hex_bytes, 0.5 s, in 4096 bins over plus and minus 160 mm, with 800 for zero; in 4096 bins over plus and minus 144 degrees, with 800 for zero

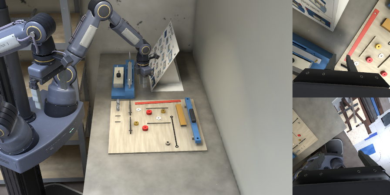R -292 618 918, 0 100 0, -45 0 -89, 110. L -14 1034 1649, 0 100 1, 48 0 -88, 32. Base. Camera 1138, 0 56 83, 100 0 0

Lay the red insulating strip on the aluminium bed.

800800800800800800000842A8F8DD7FC7FF916B6A800800800
